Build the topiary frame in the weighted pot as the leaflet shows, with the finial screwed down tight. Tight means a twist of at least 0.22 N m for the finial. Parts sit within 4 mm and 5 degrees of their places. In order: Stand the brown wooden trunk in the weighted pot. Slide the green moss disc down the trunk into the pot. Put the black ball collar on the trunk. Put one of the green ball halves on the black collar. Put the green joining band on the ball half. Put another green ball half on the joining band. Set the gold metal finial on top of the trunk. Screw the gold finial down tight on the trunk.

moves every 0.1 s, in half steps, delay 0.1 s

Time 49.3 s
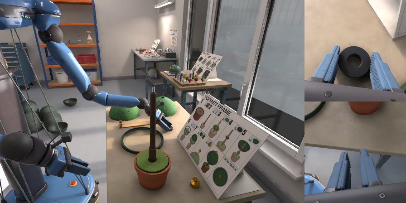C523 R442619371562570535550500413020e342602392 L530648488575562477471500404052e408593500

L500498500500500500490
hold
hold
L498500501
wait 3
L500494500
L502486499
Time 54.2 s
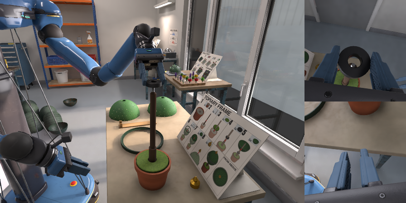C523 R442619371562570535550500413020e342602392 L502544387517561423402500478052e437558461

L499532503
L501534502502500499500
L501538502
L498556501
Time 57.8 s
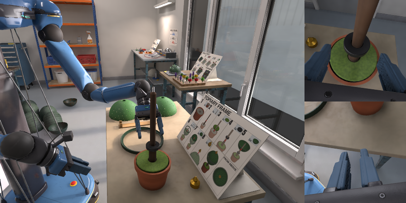C523 R443619372560571536554498416020e343602391 L500602399518563424402506482080e418583476

R527504540471452494540 L523510560531548444500
R530502543468448491540 L528512562536556441500
R529502545468446491540 L527512565538560442500
R528500548468444491537 L525512566538560442500
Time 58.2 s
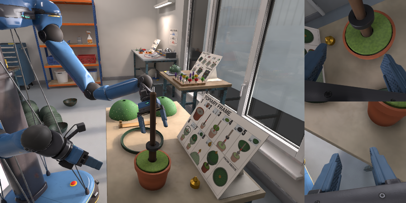C523 R449620380551577539578479441057e350601389 L504604413520572433413544521094e420583479

R526500550470442491500 L525512567539562444500
R528500550470440491500 L525510567540564448500
R526498550470440491500 L528508569541566451500
R525496553472440490500 L528508569544568453500
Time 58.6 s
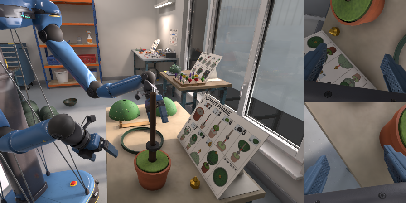C523 R455620391538583540592464488094e360599388 L510606428523580445459559569094e423582482

R526496555474438491500 L525508572542568455500
R523496554476438491500 L522506569542568460500
R519496546479448492500 L521504559538558467500
R513496536484460495500 L516502545530544476500
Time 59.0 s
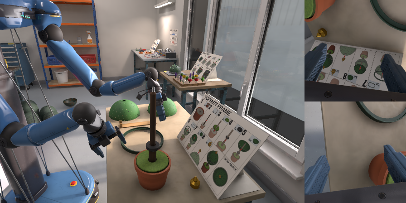C523 R461620403526589537583460539094e371595391 L516608444527587459521536591094e425580485

R506496519492478496500 L508500525517524488500
L502500508505508496500
R498500501500500500500
hold
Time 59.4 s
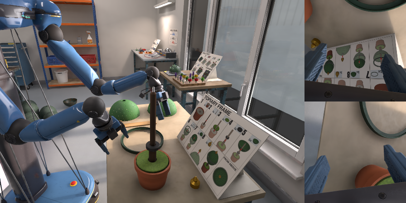C523 R463619408522591535573461557094e375594393 L518609450529589466543520588094e426580486

hold
B501498506
B503494515
B505490525
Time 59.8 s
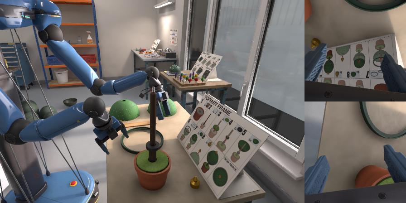C523 R463619409521591535572461557094e375594393 L518609451530589466542520588094e426580486

B507486535
B510483545
B512480553
B513477560
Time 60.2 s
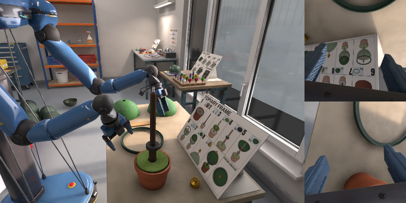C523 R468619416518591537566461564094e383594391 L519608464533589469533520592094e423580489

L500500500 B514474566
B516473571
B517472575
B517471577
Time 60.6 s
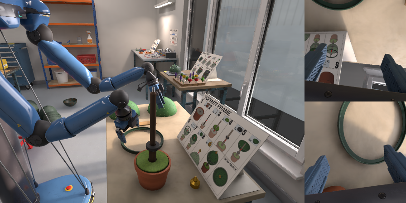C523 R476619432510591540552461576094e398594390 L516608489539589477513520597094e417580495

B517470578
B517471577
B517472574
B516473571
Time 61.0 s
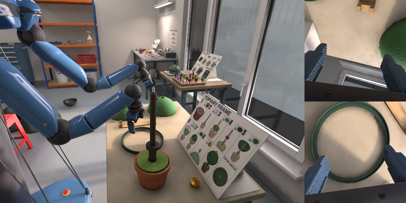C523 R481619452500591541532461587094e415594393 L506609517543589486490520598094e409580499

B515475566
B513478559
R500498500 B511480552
B509483544
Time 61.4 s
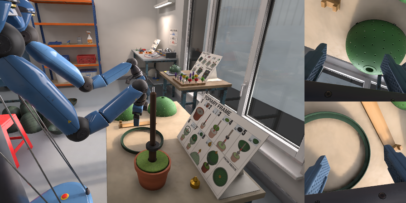C523 R482619470492591540514461591094e429594399 L493609539545589496470520593094e402580501

B507487534
B505491524
B503495514
hold
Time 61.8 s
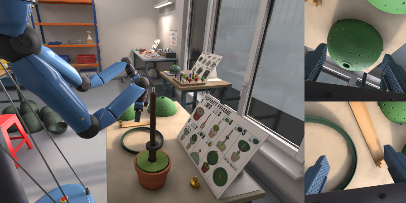C523 R481619479487591539504461592094e436593403 L484609549545589501460520590094e398580502

hold
hold
hold
hold
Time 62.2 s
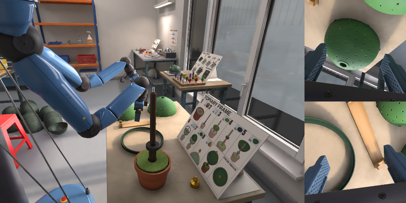C523 R480619480487591539503461592094e436593403 L483609550545589501459520589094e397580502

hold
hold
hold
R491504511498480492500 L483518505509522508500
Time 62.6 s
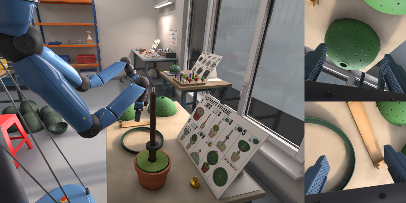C523 R481619480487591539503461592094e436593403 L484609550545589501459520589094e397580502

R484508524495458485500 L463536516517546515500
R478512536493440479500 L450532535525566519500
R474514544492428473500 L442522550530580522500
R471516547492420473500 L440510555528586523500
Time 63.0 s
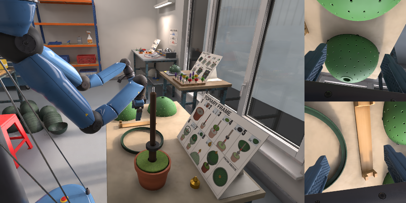C523 R477622486487594530465467588094e437591408 L475615555534594499496502600094e396579504

R469516548492414473500 L443504552524588522500
R466514546490412476500 L447510544519590521500
R466512546488410476500 L448524535515590520500
R466510546489408478500 L448538527512592517500
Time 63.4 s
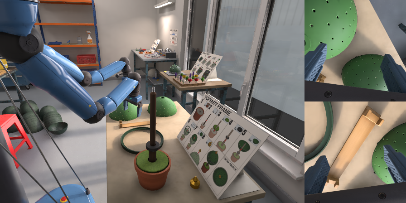C523 R470625497490598515413485548094e436586419 L463617566517598498561491579094e397574511

R466510544490412480500 L446546523509590516500
R471508534491426484500 L448542523507576517500
R478506524493444490500 L457528522507558515500
R489502512496470495500 L474512512503532510500
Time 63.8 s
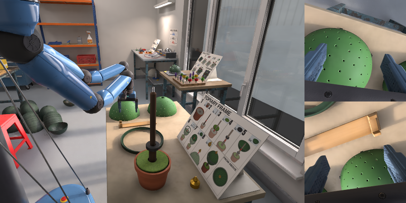C523 R463627506499600503401499489094e433580430 L451627572503600497596498528094e396573514

R497500503 L490502503
hold
L500500500502500499500
hold
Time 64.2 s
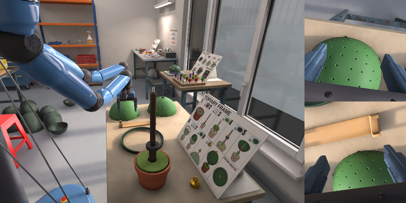C523 R462628507500600502402500480094e432578432 L449628573500600498598500519094e395572515

hold
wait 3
R502500499
hold
hold
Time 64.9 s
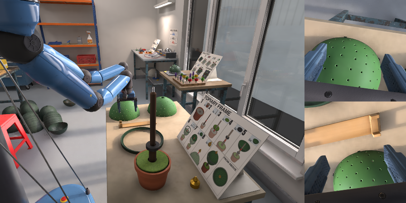C523 R462628507500600502402500481094e433578432 L449628573500600499598500519094e395573515

R499498498
hold
R497512503 L497512499
R489536512 L492536500
R485552517 L487552504
R483556518 L487556504
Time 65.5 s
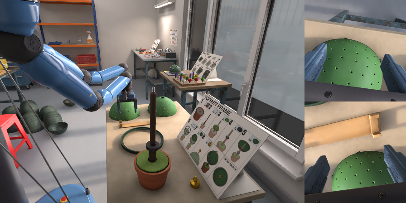C523 R461632508500600502402500481094e432578432 L448632573500600498598500519094e395573514

R483552518 L490552501
R486546515500500500500 L493544498
R492536515 L496536493
R496528514 L499528490
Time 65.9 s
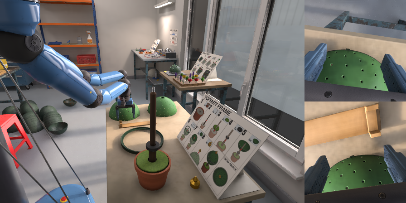C523 R458643512500600501402500481094e431575436 L446643573500600498598500519094e394574515

R497516516 L502518485
R495506516 L503506482
R495500518 L504500480
R495498518 L504500480
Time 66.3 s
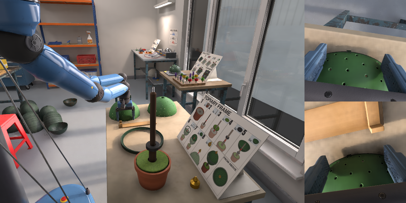C523 R457648515500600501402500481094e432570441 L446647571500600499598500519094e393576513

R494496521 L506502479
R494494521 L506502479
R494484521 L506492479
R494472521 L506480479491498499500
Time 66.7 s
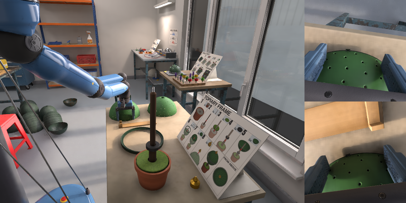C523 R457648515500600498402500481094e433566443 L446646570500600502598500519094e392578511

R494458521 L506470479
R493450519509498501500 L504466478
R493458519 L504474478
R494476521 L506490479
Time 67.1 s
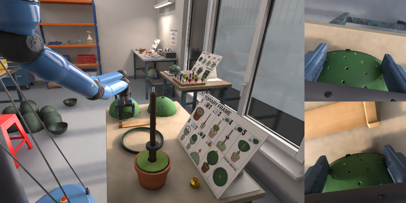C523 R457642515500600498402500481094e432569442 L446640570500600502598500519094e392578510

hold
L507504481
hold
R494478521510498499500 L506492479492498496500
